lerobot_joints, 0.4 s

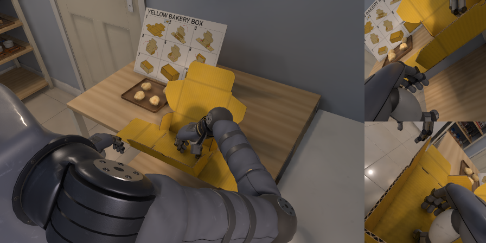R joints 46 31 -63 89 77 -59 -51, 501 -49 798, 11 1 -99, -3 100 1, 41, tips 15 19 124, 21 74 125, 4 75 126, -13 75 122, -28 77 110. L joints -10 43 -47 133 -25 -69 67, 353 162 787, 24 -1 -97, -97 -2 -24, 48, tips 15 -15 124, 21 -79 125, 4 -78 125, -12 -79 121, -27 -82 110. Torso joints 702. Base. Camera -24 -417 1500, 60 45 -66, 56 -82 -5
{"right_j1.pos": 45.5, "right_j2.pos": 31.0, "right_j3.pos": -63.0, "right_j4.pos": 89.1, "right_j5.pos": 77.0, "right_j6.pos": -58.9, "right_j7.pos": -51.3, "right_grip.pos": 42, "right_thumb_x.pos": 15.1, "right_thumb_y.pos": 18.9, "right_thumb_z.pos": 124.0, "right_index_x.pos": 21.1, "right_index_y.pos": 74.4, "right_index_z.pos": 125.0, "right_middle_x.pos": 4.1, "right_middle_y.pos": 74.5, "right_middle_z.pos": 125.5, "right_ring_x.pos": -12.5, "right_ring_y.pos": 75.5, "right_ring_z.pos": 122.1, "right_little_x.pos": -27.6, "right_little_y.pos": 77.3, "right_little_z.pos": 109.6, "left_j1.pos": -9.6, "left_j2.pos": 42.6, "left_j3.pos": -46.6, "left_j4.pos": 133.2, "left_j5.pos": -25.4, "left_j6.pos": -69.1, "left_j7.pos": 67.2, "left_grip.pos": 50, "left_thumb_x.pos": 15.3, "left_thumb_y.pos": -15.2, "left_thumb_z.pos": 124.0, "left_index_x.pos": 21.2, "left_index_y.pos": -78.6, "left_index_z.pos": 125.3, "left_middle_x.pos": 4.1, "left_middle_y.pos": -78.5, "left_middle_z.pos": 125.0, "left_ring_x.pos": -12.4, "left_ring_y.pos": -79.3, "left_ring_z.pos": 121.5, "left_little_x.pos": -27.5, "left_little_y.pos": -81.5, "left_little_z.pos": 109.6, "t1.pos": 702.4, "forward.pos": 0.0, "left.pos": 0.0, "turn_left.pos": 0.0}

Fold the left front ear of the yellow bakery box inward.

{"right_j1.pos": 44.9, "right_j2.pos": 30.6, "right_j3.pos": -63.5, "right_j4.pos": 87.4, "right_j5.pos": 76.7, "right_j6.pos": -58.5, "right_j7.pos": -52.3, "right_grip.pos": 48, "right_thumb_x.pos": 15.8, "right_thumb_y.pos": 15.7, "right_thumb_z.pos": 125.2, "right_index_x.pos": 20.9, "right_index_y.pos": 77.9, "right_index_z.pos": 125.5, "right_middle_x.pos": 4.1, "right_middle_y.pos": 74.6, "right_middle_z.pos": 125.5, "right_ring_x.pos": -12.5, "right_ring_y.pos": 75.5, "right_ring_z.pos": 122.1, "right_little_x.pos": -27.5, "right_little_y.pos": 77.5, "right_little_z.pos": 109.6, "left_j1.pos": -7.9, "left_j2.pos": 35.7, "left_j3.pos": -49.8, "left_j4.pos": 130.2, "left_j5.pos": -29.3, "left_j6.pos": -71.9, "left_j7.pos": 65.0, "left_grip.pos": 51, "left_thumb_x.pos": 15.4, "left_thumb_y.pos": -15.0, "left_thumb_z.pos": 124.0, "left_index_x.pos": 21.2, "left_index_y.pos": -78.8, "left_index_z.pos": 125.3, "left_middle_x.pos": 4.1, "left_middle_y.pos": -77.7, "left_middle_z.pos": 125.0, "left_ring_x.pos": -12.4, "left_ring_y.pos": -78.8, "left_ring_z.pos": 121.4, "left_little_x.pos": -27.4, "left_little_y.pos": -82.4, "left_little_z.pos": 109.6, "t1.pos": 701.5, "forward.pos": 0.0, "left.pos": 0.0, "turn_left.pos": 0.0}
